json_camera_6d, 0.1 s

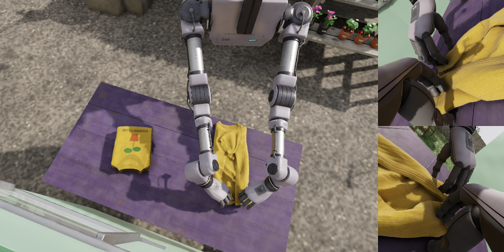R 138 314 1087, 5 59 81, 92 29 -27, 40, tips 15 19 124, 23 74 125, 5 74 125, -13 74 122, -34 74 110. L 269 323 1085, -8 58 81, 93 -24 27, 39, tips 15 -20 124, 23 -74 125, 5 -74 125, -13 -74 122, -34 -75 110. Base. Camera 1138, 1 -41 -91
{"right": {"position": [0.138, 0.314, 1.087], "rotation": [0.395, -0.753, 0.527, 0.918, 0.295, -0.267], "gripper": 0.040, "thumb": [0.015, 0.019, 0.124], "index": [0.023, 0.074, 0.125], "middle": [0.005, 0.074, 0.125], "ring": [-0.013, 0.074, 0.122], "little": [-0.034, 0.074, 0.110]}, "left": {"position": [0.269, 0.323, 1.085], "rotation": [-0.351, -0.777, 0.523, 0.933, -0.240, 0.269], "gripper": 0.039, "thumb": [0.015, -0.020, 0.124], "index": [0.023, -0.074, 0.125], "middle": [0.005, -0.074, 0.125], "ring": [-0.013, -0.074, 0.122], "little": [-0.034, -0.075, 0.110]}, "base": [0.000, 0.000, 0.000]}

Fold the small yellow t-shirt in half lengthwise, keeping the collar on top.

{"right": {"position": [0.138, 0.316, 1.090], "rotation": [0.395, -0.753, 0.526, 0.918, 0.295, -0.266], "gripper": 0.040, "thumb": [0.015, 0.020, 0.124], "index": [0.023, 0.074, 0.125], "middle": [0.005, 0.074, 0.125], "ring": [-0.013, 0.075, 0.122], "little": [-0.034, 0.075, 0.110]}, "left": {"position": [0.268, 0.324, 1.088], "rotation": [-0.351, -0.777, 0.523, 0.933, -0.240, 0.269], "gripper": 0.040, "thumb": [0.015, -0.020, 0.124], "index": [0.023, -0.074, 0.126], "middle": [0.005, -0.074, 0.125], "ring": [-0.013, -0.074, 0.122], "little": [-0.034, -0.075, 0.110]}, "base": [0.000, 0.000, 0.001]}
